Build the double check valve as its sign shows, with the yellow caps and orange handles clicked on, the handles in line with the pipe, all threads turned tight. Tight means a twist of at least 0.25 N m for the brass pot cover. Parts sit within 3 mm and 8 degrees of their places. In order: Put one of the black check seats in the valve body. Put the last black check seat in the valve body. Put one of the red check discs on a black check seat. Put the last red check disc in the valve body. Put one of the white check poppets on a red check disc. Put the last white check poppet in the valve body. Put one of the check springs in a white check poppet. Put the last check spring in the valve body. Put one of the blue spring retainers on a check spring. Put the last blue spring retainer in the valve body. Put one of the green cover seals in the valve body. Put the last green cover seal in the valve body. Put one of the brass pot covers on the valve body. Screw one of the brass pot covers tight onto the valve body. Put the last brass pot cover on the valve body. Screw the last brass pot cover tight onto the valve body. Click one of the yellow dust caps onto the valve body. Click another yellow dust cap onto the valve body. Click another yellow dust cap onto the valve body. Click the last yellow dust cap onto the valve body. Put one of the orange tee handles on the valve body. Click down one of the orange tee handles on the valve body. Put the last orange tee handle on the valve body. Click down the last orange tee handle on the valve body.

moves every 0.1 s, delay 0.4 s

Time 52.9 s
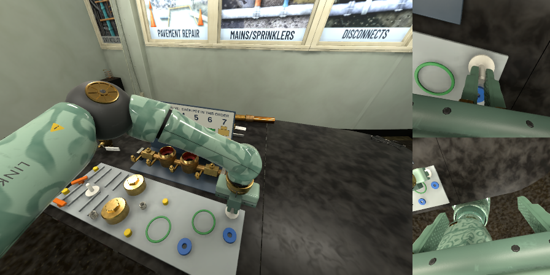C536 R577528272500600501594501466110e627509236 L522618310500600500595500469010e459529303 E506536

L497455502
L494451504
L485455512
L476463521
L468476528
L462489533
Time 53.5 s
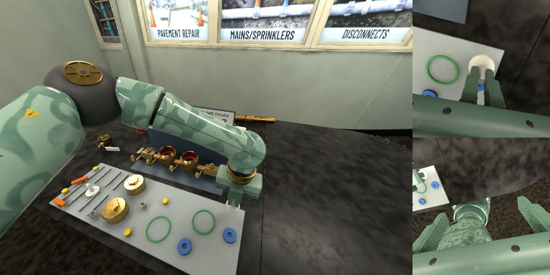C536 R577528272500600501594501466110e627510236 L521603311500600500595500469010e455517301 E506536

L460497535
L460500535
L460500534
L460501534
L461501534
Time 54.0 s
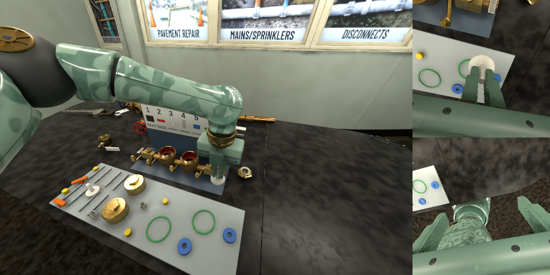C536 R577528272500600501594501466110e627510236 L507589323500600500595500469010e442514301 E506536

L461501534e484508500
L460500535
L461500534
L462500532
L466500529
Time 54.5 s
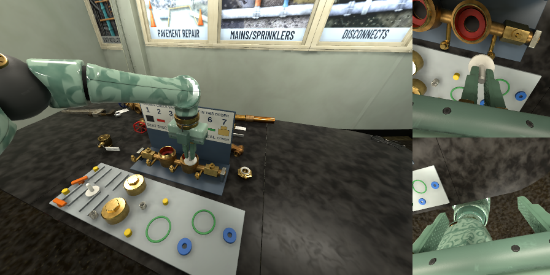C536 R577528272500600501594501466110e627510236 L485589343500600500595500469010e427520302 E506536

L474500523
L484500515
L493499507
L498499502
hold
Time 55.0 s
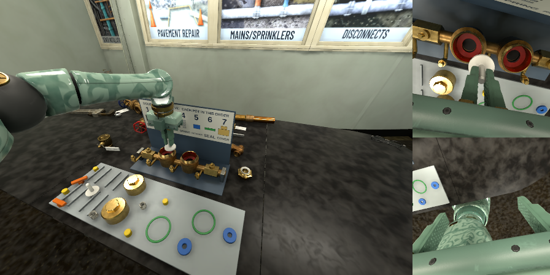C536 R577528272500600501594501466110e627509236 L463589361500600500595500469010e422526303 E506536

hold
L501520499
L501539499
L499534499
L500518499e500506501
